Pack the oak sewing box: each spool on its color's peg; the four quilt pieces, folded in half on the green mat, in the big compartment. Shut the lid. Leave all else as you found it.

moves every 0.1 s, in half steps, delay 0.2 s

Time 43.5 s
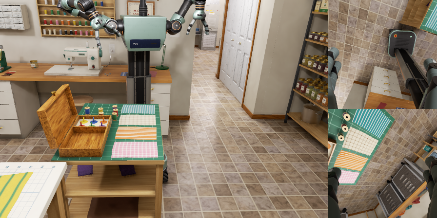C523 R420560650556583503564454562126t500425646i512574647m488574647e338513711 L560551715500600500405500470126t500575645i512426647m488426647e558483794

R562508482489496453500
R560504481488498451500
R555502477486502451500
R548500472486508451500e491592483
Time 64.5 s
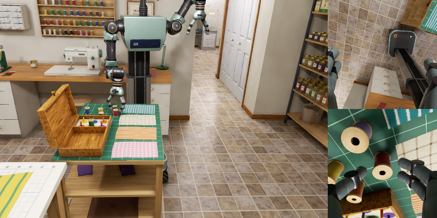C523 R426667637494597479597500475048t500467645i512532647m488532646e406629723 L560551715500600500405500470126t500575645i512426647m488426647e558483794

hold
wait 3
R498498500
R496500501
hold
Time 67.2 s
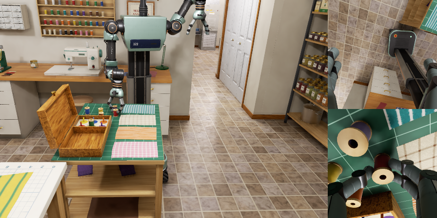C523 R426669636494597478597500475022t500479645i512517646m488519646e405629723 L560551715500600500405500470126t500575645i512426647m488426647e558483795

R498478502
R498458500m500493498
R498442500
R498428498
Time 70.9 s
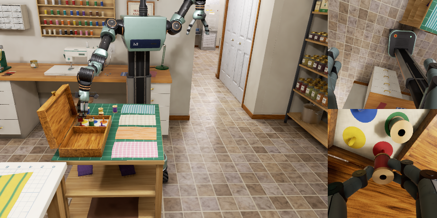C523 R386654582481597488554500416021t500480645i512516646m488518646e395598669 L560551715500600500405500470126t500575645i512426647m488426647e558483795

R498508502
R498508502
R500508502
R501508504
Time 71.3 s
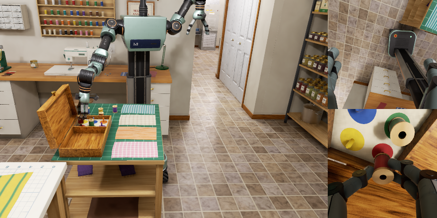C523 R386656582481597488554500416021t500480645i512516646m488518646e395598669 L560551715500600500405500470126t500575645i512426647m488426647e558483795

R500508502
R500510502
R500508502
R501508504
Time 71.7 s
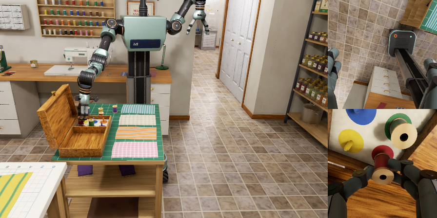C523 R386658582481597488554500416021t500480645i512516646m488518646e395598669 L560551715500600500405500470126t500575645i512426647m488426647e558483795

R499508504i500494499
R498508502
R500508502
R500506502
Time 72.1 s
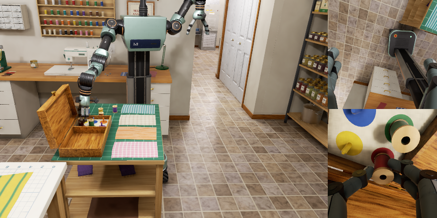C523 R386660582481597488554500416021t500480645i512516646m488518646e396598669 L560551715500600500405500470126t500575645i512426647m488426647e558483795

hold
hold
Rt500507498i500495499m500493498
Rt500503499i500498499m500498499
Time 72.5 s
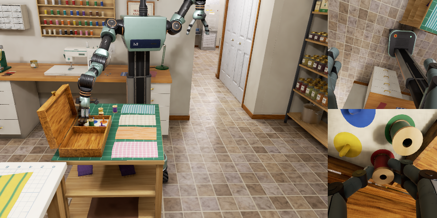C523 R386662582481597488554500416021t500480645i512516647m488518646e396598669 L560551715500600500405500470126t500575645i512426647m488426647e558483795

Rt500499500i500501500m500501500
Rt500498500i500502500m500502500
Rt500497500i500503500m500503500
Rt500496500i500505500m500504500
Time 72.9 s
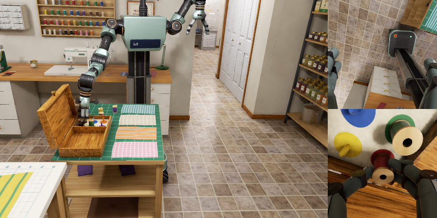C523 R386662582481597488554500416023t500478645i512517647m488520647e396598669 L560551715500600500405500470126t500575645i512426647m488426647e558483795

Rt500491500i500512500m500509500
Rt500493500
Ri500507500
hold
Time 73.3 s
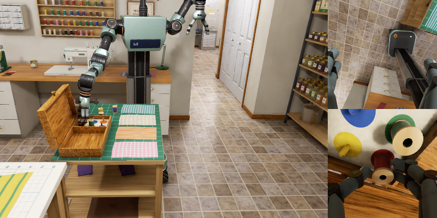C523 R386662582481597488554500416037t500472645i512525647m488526647e396598669 L560551715500600500405500470126t500575645i512426647m488426647e558483795

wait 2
R500488502t500498500i500502500m500503500
R500478502
R499460504m500502500
R501448508
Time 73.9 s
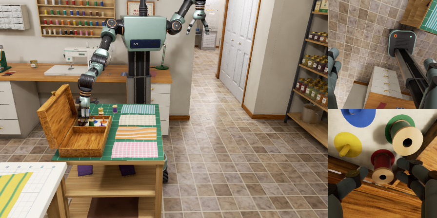C523 R386661582481597488554500416044t500469645i512530647m488530647e396598669 L560551715500600500405500470126t500575645i512426647m488426647e558483795

R509450521500494500500
R518464538500488500500
R527482559500482500500
R533496572500480500500
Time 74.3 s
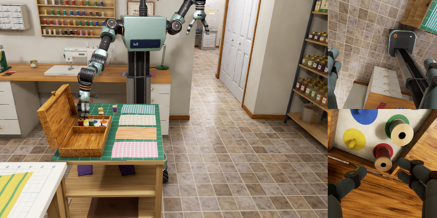C523 R387653583481597487555500416047t500467645i512531647m488532647e394599671 L560551715500600500405500470126t500575645i512426647m488426647e558483795

R536502577502478500500
R538502577502478500500
R538502575502476500500
R538504573500478500500
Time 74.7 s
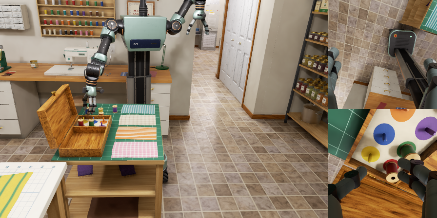C523 R394651597483597485566500425047t500467645i512531647m488532647e390610683 L560551715500600500405500470126t500575645i512426647m488426647e558483795

R538504573500478500500
R536504573502478500500
R536504575502476500500
R536502575500478500500
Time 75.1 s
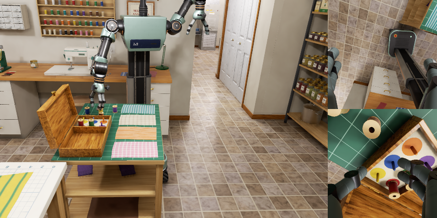C523 R402652612485597482578500437047t500467645i512531647m488532647e388618696 L560551715500600500405500470126t500575645i512426647m488426647e558483795

R536502573500478500500
R538504573502478500500
R538504575502478500500
R536504573500478498500
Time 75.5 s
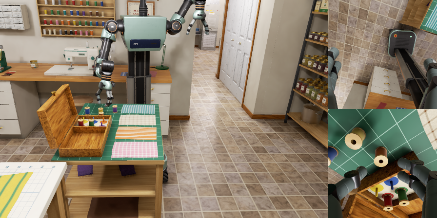C523 R410652628488597480587500451047t500467645i512531647m488532647e389624709 L560551715500600500405500470126t500575645i512426647m488426647e558483795

R535504571500478498500
R533508570502478500500
R527524555502484500500
R517544534500490500500
